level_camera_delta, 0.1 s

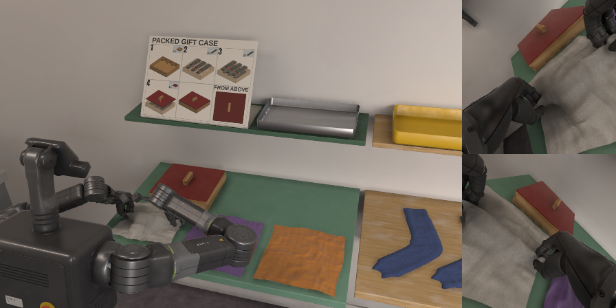R -249 1009 1260, 0 100 2, 21 -2 98, 0, tips 16 42 122, 21 56 125, 4 56 124, -12 53 122, -27 54 109. L -435 1013 1314, 1 100 3, -41 3 -91, 0, tips 16 -42 122, 20 -55 125, 4 -54 124, -12 -51 122, -28 -53 109. Base. Camera 1788, -2 50 86, 100 5 0

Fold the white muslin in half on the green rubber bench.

R501487500503500499500t501510496i499493497m500498499r500500500l500500500 L501487503502500499500t501490496i500509497m500501499r500500500l500499500 B500500500
